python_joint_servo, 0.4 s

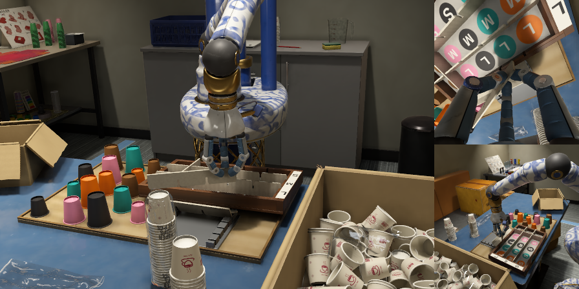R joints -32 50 -38 81 31 65 -23, 577 84 120, -9 -1 -100, 97 21 -9, 7, tips 0 -8 146, 12 7 146, -12 7 146. Torso joints 501. Base. Camera 1575 227 546, -93 -15 -34, -14 99 -4
arm.servo_j([-0.561, 0.876, -0.656, 1.411, 0.538, 1.136, -0.406])
arm.gripper.move(0.007)
arm.move_thumb(0.000, -0.008, 0.146)
arm.move_index(0.012, 0.007, 0.146)
arm.move_middle(-0.012, 0.007, 0.146)
torso.move(0.501)
base.move(0.000, 0.000, 0.000)

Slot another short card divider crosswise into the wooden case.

arm.servo_j([-0.640, 0.722, -0.653, 1.690, 0.469, 0.953, -0.701])
arm.gripper.move(0.000)
arm.move_thumb(0.000, 0.001, 0.142)
arm.move_index(0.011, 0.001, 0.145)
arm.move_middle(-0.011, 0.001, 0.144)
